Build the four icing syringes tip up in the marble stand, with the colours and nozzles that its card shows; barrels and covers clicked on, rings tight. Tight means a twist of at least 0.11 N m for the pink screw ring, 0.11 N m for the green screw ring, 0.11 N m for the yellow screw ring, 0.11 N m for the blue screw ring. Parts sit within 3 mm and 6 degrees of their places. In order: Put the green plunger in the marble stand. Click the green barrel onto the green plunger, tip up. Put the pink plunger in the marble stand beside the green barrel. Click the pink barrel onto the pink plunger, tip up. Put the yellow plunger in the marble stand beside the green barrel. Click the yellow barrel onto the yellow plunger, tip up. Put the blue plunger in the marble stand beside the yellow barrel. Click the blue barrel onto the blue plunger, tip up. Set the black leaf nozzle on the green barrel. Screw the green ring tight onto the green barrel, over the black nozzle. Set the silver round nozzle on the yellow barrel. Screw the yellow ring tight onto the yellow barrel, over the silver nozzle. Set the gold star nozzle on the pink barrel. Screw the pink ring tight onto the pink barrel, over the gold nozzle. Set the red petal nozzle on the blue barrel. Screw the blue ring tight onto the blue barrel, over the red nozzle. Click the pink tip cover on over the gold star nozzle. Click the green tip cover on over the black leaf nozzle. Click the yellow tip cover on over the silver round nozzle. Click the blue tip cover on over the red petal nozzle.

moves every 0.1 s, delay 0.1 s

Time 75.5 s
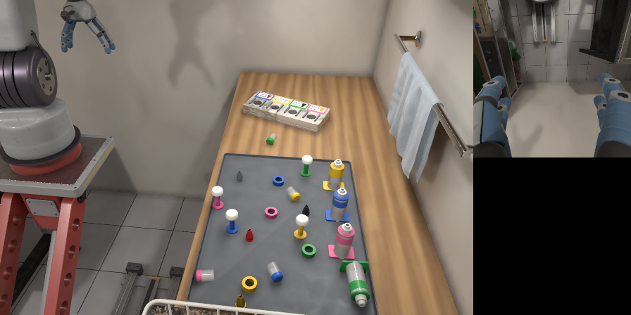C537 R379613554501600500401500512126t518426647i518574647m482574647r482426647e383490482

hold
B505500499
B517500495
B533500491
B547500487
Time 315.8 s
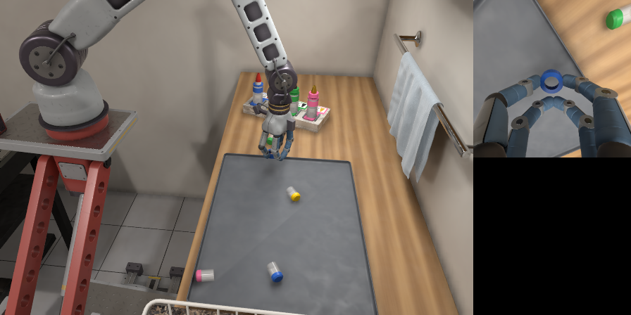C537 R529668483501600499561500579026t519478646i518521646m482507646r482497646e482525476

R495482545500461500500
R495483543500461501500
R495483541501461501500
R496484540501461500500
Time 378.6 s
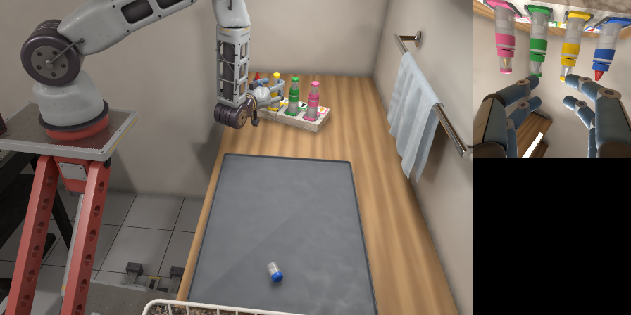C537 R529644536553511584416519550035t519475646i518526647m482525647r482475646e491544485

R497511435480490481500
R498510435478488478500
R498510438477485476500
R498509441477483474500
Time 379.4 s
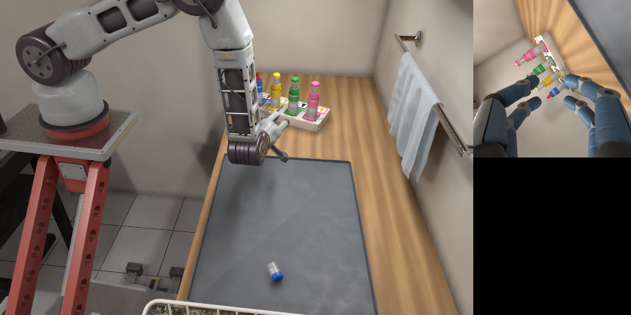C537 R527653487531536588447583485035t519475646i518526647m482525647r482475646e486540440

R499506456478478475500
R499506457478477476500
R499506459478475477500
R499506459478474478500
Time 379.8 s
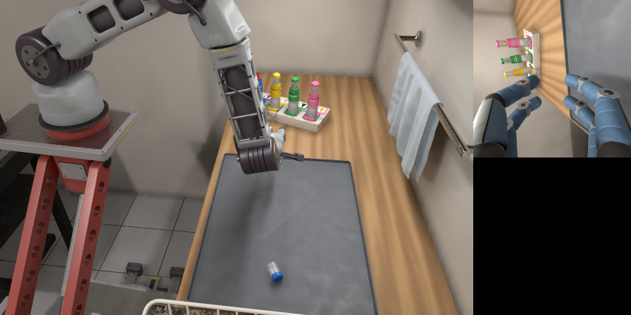C537 R526656468520553582490585448035t519475646i518526647m482525647r482475646e481537431

R499506460478474479500
R498506460479473480500
R498506459479471481500
R499506458480470483500
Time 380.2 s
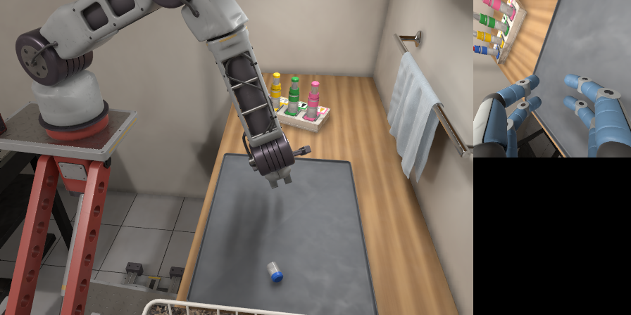C537 R525659450510572569538561431035t519475646i518526647m482525647r482475646e477533428

R499507458480470484500
R498507457480469485500
R497507456481468486500
R497508454481467488500
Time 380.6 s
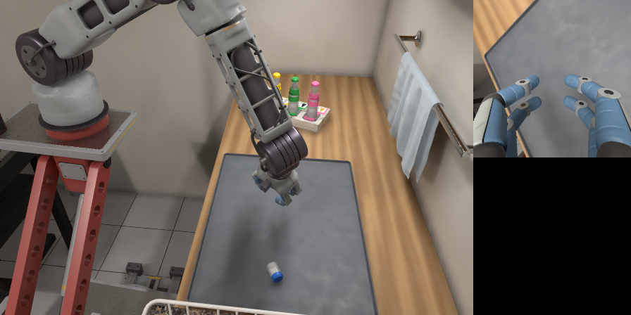C537 R524663432502587548578529444035t519475646i518526647m482525647r482475646e475531426

R498508452482466489500
R498509449482465490500
R497510445482465492500
R496511442483466494500
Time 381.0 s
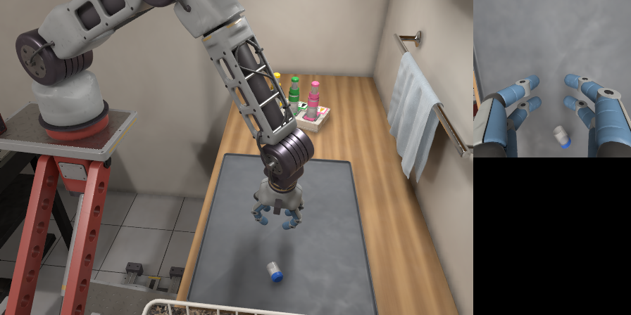C537 R523666410499597525599505485035t519475646i518526647m482525647r482475646e474532423

R496511443484469495500
R496510447486474497500
R497507460490482498500
R497505474494490499500
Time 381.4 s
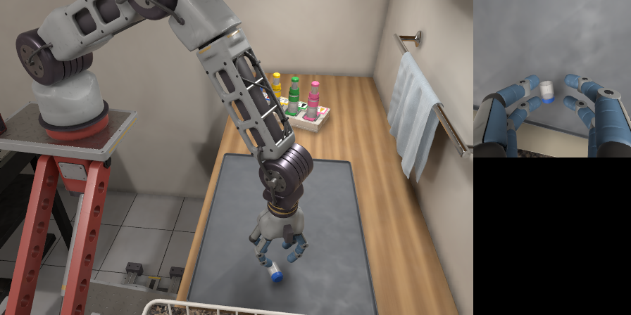C537 R522671386499600504596500527035t519475646i518526647m482525647r482475646e472535417

R499503488497495499500
R500501496
hold
hold
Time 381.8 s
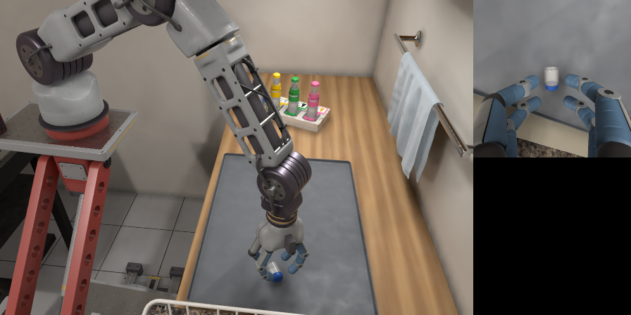C537 R522671382500600500594500533035t519475646i518526647m482525647r482475646e472537415

R499509500
R499517500
R500521500
R500517501
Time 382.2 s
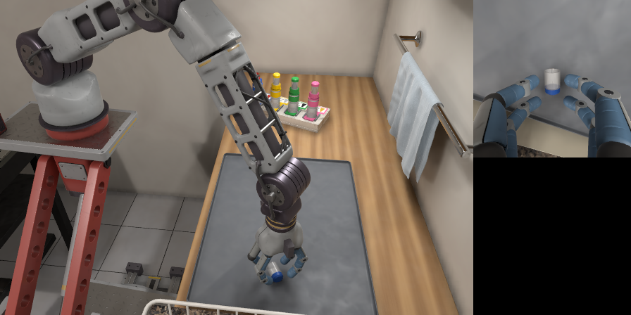C537 R522676381500600500594500533035t519475646i518526647m482525647r482475646e473539414

R500511501
R500504500
hold
hold
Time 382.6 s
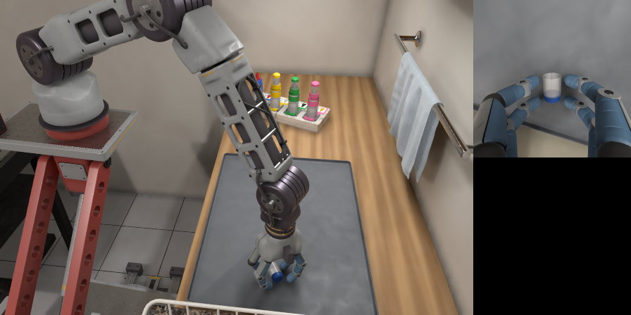C537 R522680382500600500594500533035t519475646i518526647m482525647r482475646e474543413

Rt500501500i500498500m500498500r500501500
Rt500504500i500495500m500494500r500504500
Rt500504500i500495500
R500500500500501501500t500504500i500495500m500494500r500504500
Rt500504500i500495500m500494500r500504500
R500500500500500500500t500504500i500495500m500494500r500504500
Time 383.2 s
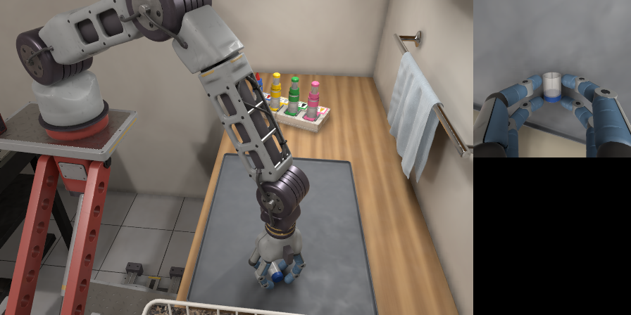C537 R522680382500600500595500533026t519479646i518521647m482519647r482479646e474543413

Rt500499500i500499500m500494500r500504500
Rt500499500m500494500r500504500
Rm500494500r500504501
Rm500494500r500504500
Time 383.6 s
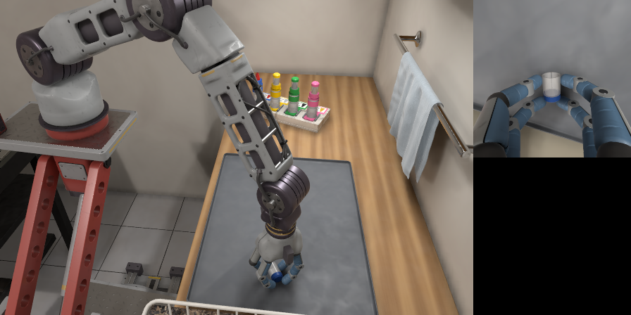C537 R522680382500600500595500533025t519479647i518519647m482513647r482483646e474543413

Rm500494500r500505500
Rm500494500r500506500
Rm500496499r500505500
Rm500497499r500505500
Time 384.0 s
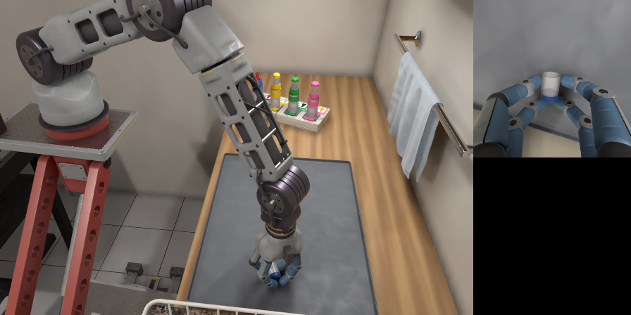C537 R522680382500600500595500533025t519479647i518519647m482507648r482488647e474543413

Rr500506500
Rt500507498i500490497m500489495r500509496
Rt500512496i500484494m500483491r500514492
Rt500513495i500483493m500481490r500515491
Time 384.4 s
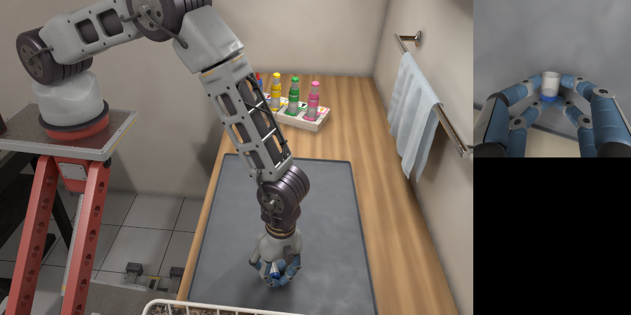C537 R522680382500600500595500533023t519479647i518518647m482506647r482493647e474543413

R500499501t500514494i500481492m500479488r500518490
R500496505t500516494i500479491m500476487r500520489
R500491511500498501500
R501486526499496504500
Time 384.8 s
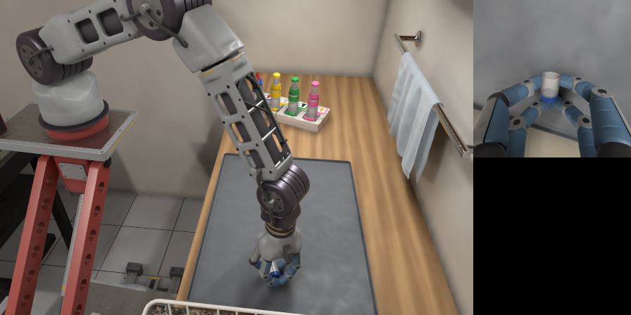C537 R522679382500600500595500533020t519481646i518516646m482504646r482494646e474542414

R500483542499495507500
R501482555498494509500
R500483560497493511500
R500484563495491512500
